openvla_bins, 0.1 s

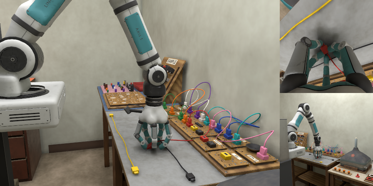R 47 185 811, -1 98 21, 95 -5 30, 44, tips 0 -30 147, 15 -1 140, 18 24 147, -18 24 146, -15 -1 140. Base. Camera 373, 0 -98 -22

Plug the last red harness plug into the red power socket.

128 128 128 128 128 128 72 128 128 128 128 128 128 128 128 128 128 128 128 128 128 128 128 128 128
